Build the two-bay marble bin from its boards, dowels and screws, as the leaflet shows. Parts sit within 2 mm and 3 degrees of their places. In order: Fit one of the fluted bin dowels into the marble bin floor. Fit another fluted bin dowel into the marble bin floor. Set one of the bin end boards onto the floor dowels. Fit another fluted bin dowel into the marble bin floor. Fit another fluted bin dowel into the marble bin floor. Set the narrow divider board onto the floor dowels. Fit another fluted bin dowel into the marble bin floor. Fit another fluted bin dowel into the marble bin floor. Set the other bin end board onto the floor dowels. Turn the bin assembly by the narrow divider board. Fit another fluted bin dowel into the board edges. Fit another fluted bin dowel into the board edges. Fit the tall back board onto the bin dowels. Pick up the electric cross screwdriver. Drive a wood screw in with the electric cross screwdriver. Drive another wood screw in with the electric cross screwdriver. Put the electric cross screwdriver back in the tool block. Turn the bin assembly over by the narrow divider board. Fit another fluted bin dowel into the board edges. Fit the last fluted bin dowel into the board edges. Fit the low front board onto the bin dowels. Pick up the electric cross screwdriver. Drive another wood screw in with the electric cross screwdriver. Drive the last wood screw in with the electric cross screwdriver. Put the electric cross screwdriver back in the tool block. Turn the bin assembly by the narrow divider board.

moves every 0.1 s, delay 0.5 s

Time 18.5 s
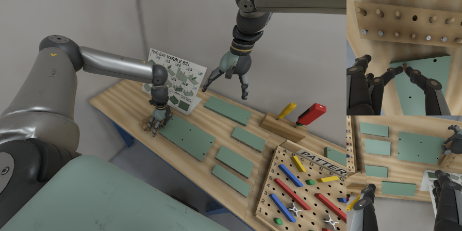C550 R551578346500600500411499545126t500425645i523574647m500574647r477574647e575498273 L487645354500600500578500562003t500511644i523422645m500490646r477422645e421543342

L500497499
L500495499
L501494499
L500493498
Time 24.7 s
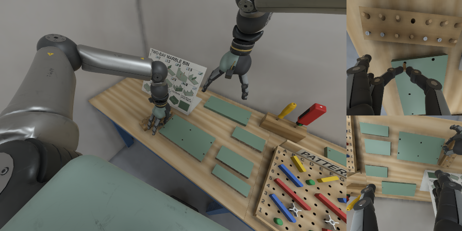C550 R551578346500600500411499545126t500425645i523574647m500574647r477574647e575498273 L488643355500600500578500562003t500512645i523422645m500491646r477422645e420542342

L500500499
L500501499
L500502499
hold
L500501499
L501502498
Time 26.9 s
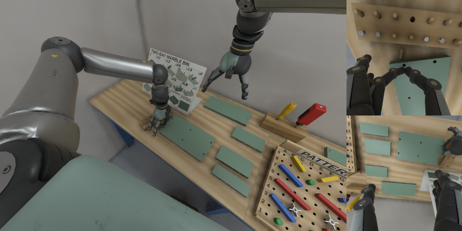C550 R551578346500600500411499545126t500425645i523574647m500574647r477574647e575498273 L488646355500600500578500562000t500510643i523421645m500495644r477421645e421544342

L496489495i500496496r500496496
L494492493i500496496r500496496
L493495491
L494497492
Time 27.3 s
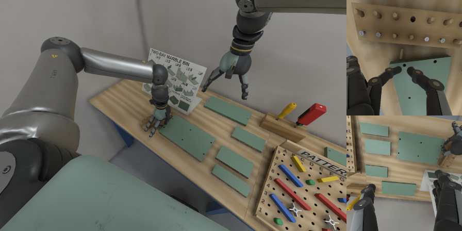C550 R551578346500600500411499545126t500425645i523574647m500574647r477574647e575498273 L488645355500600500578500563014t500516644i523400632m500485646r477400632e421544342

L497499495
L499501497
L500502498
L500503498
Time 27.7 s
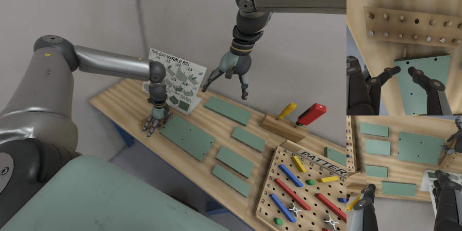C550 R551578346500600500411499545126t500425645i523574647m500574647r477574647e575498273 L485642352500600500578500563016t500517645i523401632m500484646r477401632e417543341

L500504499
L500504499
L501504498
L501504498
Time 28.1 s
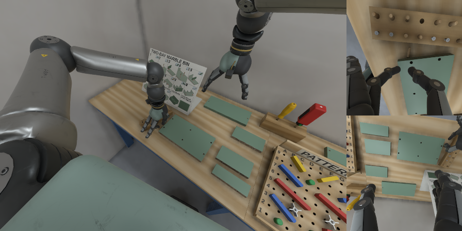C550 R551578346500600500411499545126t500425645i523574647m500574647r477574647e575498273 L484642351500600500578500563016t500517645i523401632m500484646r477401632e416543340

L501504499
L500504499
L500504499
L500504499
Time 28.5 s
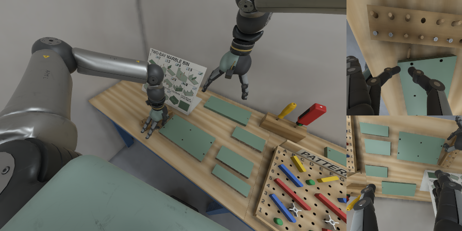C550 R551578346500600500411499545126t500425645i523574647m500574647r477574647e575498273 L484644351500600500578500563016t500517645i523401632m500484646r477401632e417544340

L500504499
L500503498
L501501498
hold
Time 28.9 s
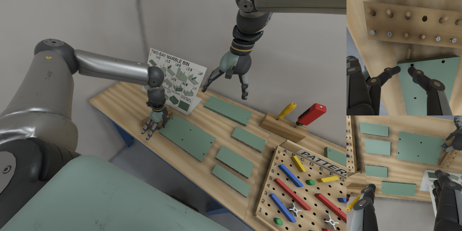C550 R551578346500600500411499545126t500425645i523574647m500574647r477574647e575498273 L484647351500600500578500563016t500517645i523401632m500484646r477401632e417545341

hold
L500495499
L500491499
L500490499
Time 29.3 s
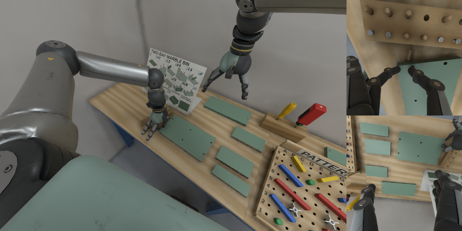C550 R551578346500600500411499545126t500425645i523574647m500574647r477574647e575498273 L484648351500600500578500563016t500517645i523401632m500484646r477401632e417546341

L500491499
hold
hold
hold
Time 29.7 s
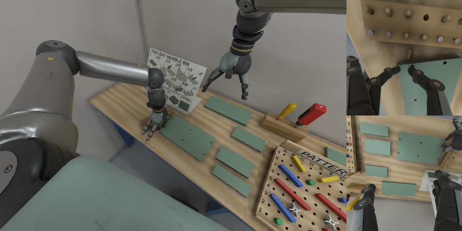C550 R551578346500600500411499545126t500425645i523574647m500574647r477574647e575498273 L484647351500600500578500563016t500517645i523401632m500484646r477401632e417545341

Lt500503501m500497501
Lt500517505m500483505
Lt500537506m500462505
Lt500547502m500450501
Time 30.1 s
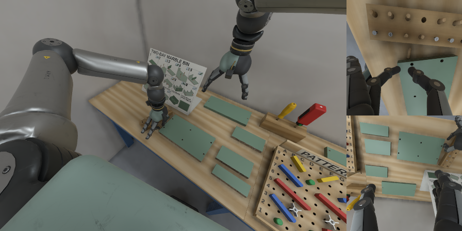C550 R551578346500600500411499545126t500425645i523574647m500574647r477574647e575498273 L484645351500600500578500563016t500517645i523401632m500484646r477401632e417544340

Lt500544497m500456496
Lt500529495
Lt500518495
hold
hold
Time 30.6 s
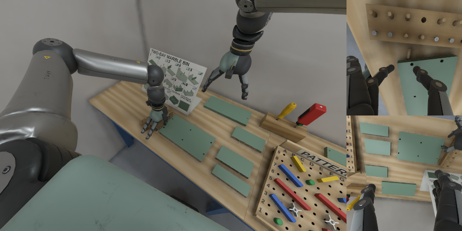C550 R551578346500600500411499545126t500425645i523574647m500574647r477574647e575498273 L484645351500600500578500563074t500544651i523401632m500453652r477401632e417544340

L502499499t500499499i500497497m500503500r500497497
L503499501t500495499m500507500
L504499502t500491499m500510499
L505499502t500490499m500510499r500496496
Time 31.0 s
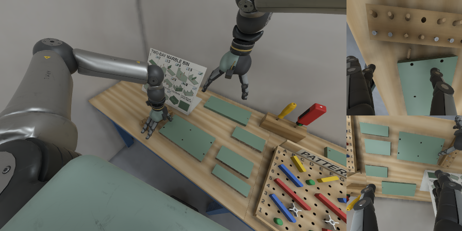C550 R551578346500600500411499545126t500425645i523574647m500574647r477574647e575498273 L484645351500600500578500563126t500573646i523401632m500426647r477401632e417544340

L506499502501499501500t500491499i500496496m500510499
L506498502t500492500m500510500
L505498503t500494500m500510500
L505499503501499500500t500494500m500511500
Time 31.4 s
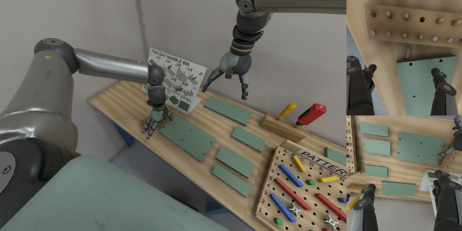C550 R551578346500600500411499545126t500425645i523574647m500574647r477574647e575498273 L485645352500600500578500563122t500570646i523402633m500431647r477402633e417544341

L505500503501499501500t500493500m500512499
L505499502501499501500t500493499m500512494
L505499502501499501500t500492500m500512490
L505499503501499501500t500492500m500511487
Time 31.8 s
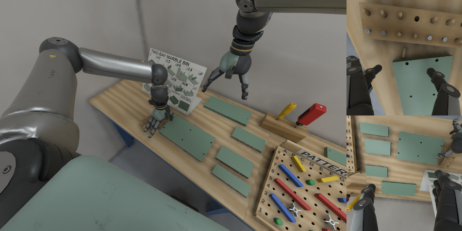C550 R551578346500600500411499545126t500425645i523574647m500574647r477574647e575498273 L487644354499600500577500563097t500559645i523402633m500445647r477402633e421544342

L505499503501499501500t500491497m500510489
L505499503t500491494m500510493
L505499503501499501500t500491491m500510497e508496502
L505499503501498501500t500491488m500510499
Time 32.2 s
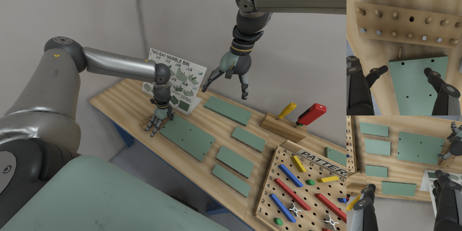C550 R551578346500600500411499545126t500425645i523574647m500574647r477574647e575498273 L489645355498600502576500565075t500552645i523402633m500460642r477402633e424544343

L505498504t500490488m500510499
L504499504501499501500t500490492m500505500
L502500504501499501500t500492496m500505500
L500500504501499501500t500493499
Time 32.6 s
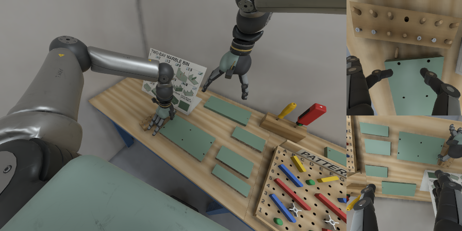C550 R551578346500600500411499545126t500425645i523574647m500574647r477574647e575498273 L491644357497600502576500565055t500543642i523402633m500471631r477402633e426544343

L498499503501499501500t500494500
L496499502501499501500t500493500
L495499500501499501500
L494500499501499501500t500495500
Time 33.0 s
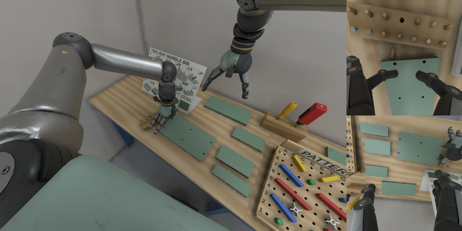C550 R551578346500600501411499545126t500425645i523574647m500574647r477574647e574498273 L493644359496600504574501567032t500530629i523402633m500481631r477402633e430542344

L494500498501498500500t500496500
L494499498501498500500t500499500
L494499497501499501500t500499499i500496497m500503499r500497497
L494500497502499501500t500499500i500495496m500499500r500496496
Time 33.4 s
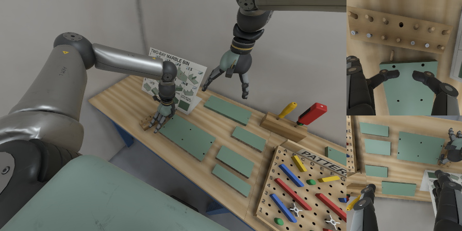C550 R551578346500600500411499545126t500425645i523574647m500574647r477574647e574498273 L491644361494600505573501568023t500524629i523402633m500483631r477402633e429542344

L495500498t500499500i500496496m500501500
L495500498501499501500t500498500m500499500r500493494
L494500498i500498498
L494500498501499501500i500496496m500499500r500496496
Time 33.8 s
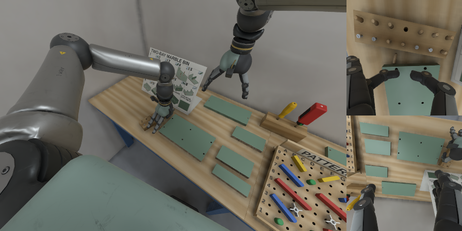C550 R551578346500600500411499545126t500425645i523574647m500574647r477574647e574498273 L489644361494600506572500570020t500521629i523402633m500484631r477402633e427542344

L494500498i500496496
L494501498501499501500i500496496
L494501498
L495502497500499501500
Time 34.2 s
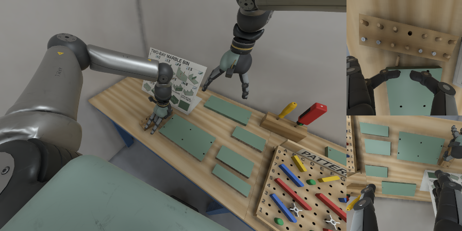C550 R551578346500600500411499545126t500425645i523574647m500574647r477574647e574498273 L486645360493599508571500571019t500520629i523401632m500484630r477399630e425542343

L495503497
L496503498501499501500
L497503499
L498504498
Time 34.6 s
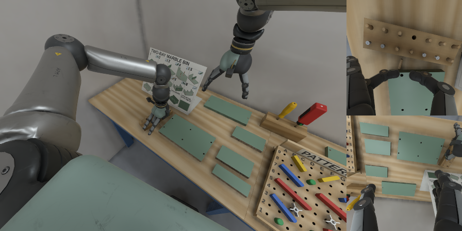C550 R551578346500600500411499545126t500425645i523574647m500574647r477574647e574498273 L483645360491599509570500572019t500519629i523400632m500483630r477398629e424543343

L499505498
L500505499
L500505499
L500504499
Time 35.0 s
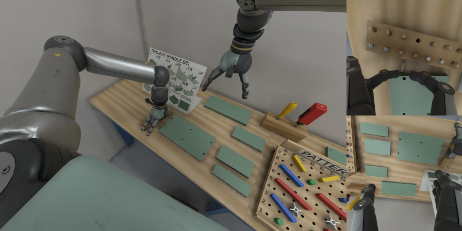C550 R551578346500600500411499545126t500425645i523574647m500574647r477574647e574498273 L482647360490599509569500573019t500519629i523400632m500483630r477398629e423543343

L501503499
L501501499
hold
hold
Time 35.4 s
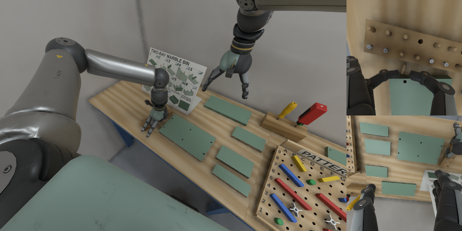C550 R551578346500600500411499545126t500425645i523574647m500574647r477574647e574498273 L481650360490599509569500573019t500519629i523400632m500483630r477398629e423545343

Re501497504 L500502498e504498501
L500505498
L501506498
L500507497
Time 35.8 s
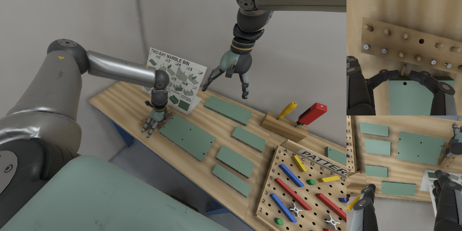C550 R551578346500600500411499545126t500425645i523574647m500574647r477574647e574498273 L481651360490599509569500573019t500519629i523400632m500483630r477398629e423546343

L500505498
L500504498
L500502499
L500501499
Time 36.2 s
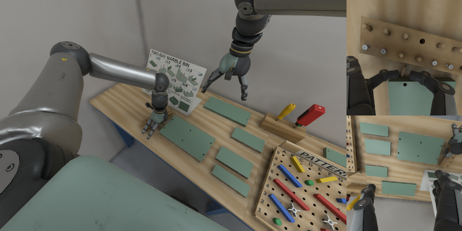C550 R551580346500600500411499545126t500425645i523574647m500574647r477574647e575499273 L481655359490599509569500573019t500519629i523400632m500483630r477398629e424548343

hold
hold
hold
L500500499
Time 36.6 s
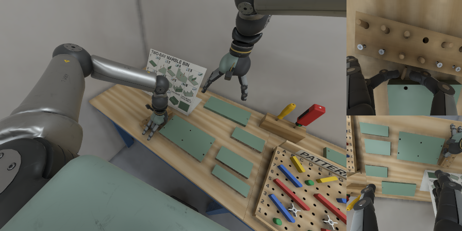C550 R551580346500600500411499545126t500425645i523574647m500574647r477574647e575498273 L481657359490599509569500573019t500519629i523400632m500483630r477398629e425549343

L500501499
L500502499
L501502499
L501501498
L501501498
L500502499
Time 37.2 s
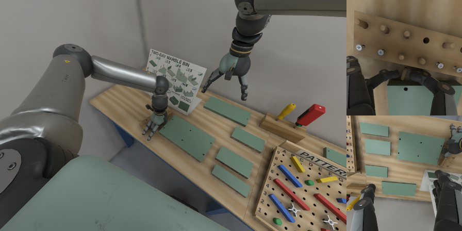C550 R551580346500600500411499545126t500425645i523574647m500574647r477574647e575498273 L481658359490599509569500573019t500519629i523400632m500483630r477398629e425549343

L500502499
L500502499r500501501
L500503499
L500499499t500500501m500500501
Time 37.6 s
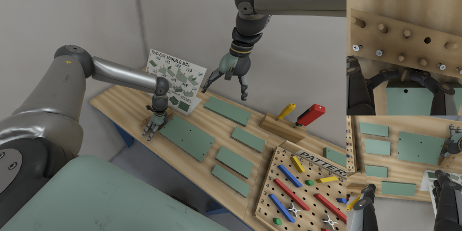C550 R551580346500600500411499545126t500425645i523574647m500574647r477574647e575498273 L481659359490599509569500573019t500519629i523400632m500483630r477398629e425550343

hold
hold
Lr500501502
hold
Lr500501501
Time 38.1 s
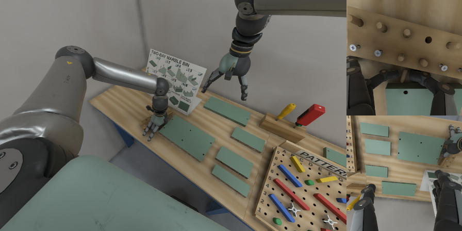C550 R551580346500600501411499545126t500425645i523574647m500574647r477574647e575499274 L481660360490599509569500573018t500518628i523400632m500483630r477397629e425550344

Lr500499500
L500502498r500498498
L500503498
L500503498r500501501
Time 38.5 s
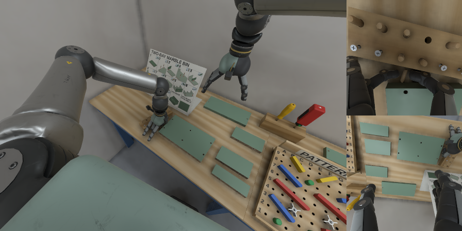C550 R551580346500600500411499545126t500425645i523574647m500574647r477574647e575499273 L481659359490599509569500573018t500518629i523400632m500483631r477397629e425550344

hold
L500504498
hold
Lt500501502
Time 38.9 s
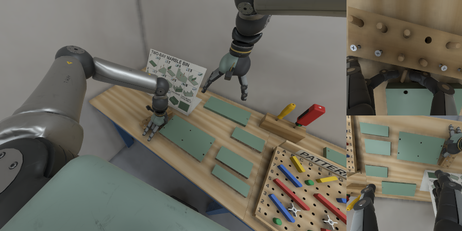C550 R551580346500600501411499545126t500425645i523574647m500574647r477574647e575499274 L481660360490599509569500573018t500518628i523400632m500483630r477396628e425550344

Lm500499502r500501501
L500504498
Lt500502503
Lr500502502
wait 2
Lt500500502i500497497m500501502r500501501
Lt500497501m500504501
hold
Lt500497501m500504501
L499504498t500497501m500504501
Lm500504501r500501501
Lt500497501m500504501
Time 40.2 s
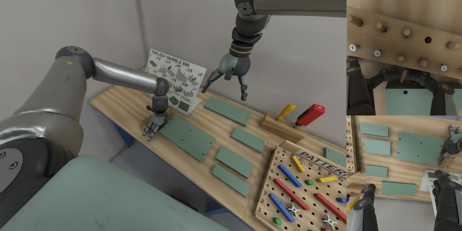C550 R551580346500600501411499545126t500425645i523574647m500574647r477574647e575499274 L481660360490599509569500573016t500517628i523400632m500484630r477397629e425551344

Lt500497501m500504501
L499505498t500497501m500504501
Lt500501500i500497497m500501500
Lt500500499i500498498m500503499r500503502
